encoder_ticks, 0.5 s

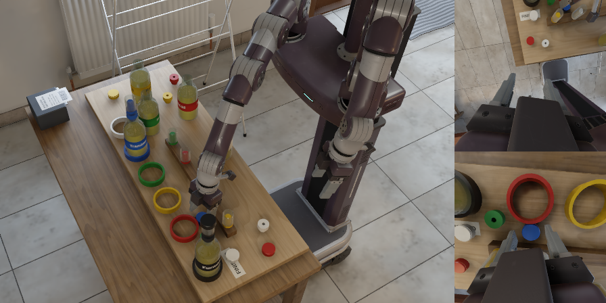R joints -34 90 2 41 -5 37 23, 545 119 65, 17 5 -98, 25 -97 0, 60. L joints 41 2 23 126 26 25 -84, 305 347 336, 19 -8 -98, -35 -94 1, 60. Torso joints 867. Base. Camera 985 925 1478, -35 -54 -77, -86 51 4
1666,3076,2074,2515,1991,2467,2307,60,2513,2076,2310,3485,2340,2332,1089,60,867,0,0,2048

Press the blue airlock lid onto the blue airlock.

1666,3151,2050,2448,1993,2482,2304,60,2513,2076,2310,3485,2340,2332,1088,60,867,0,0,2048
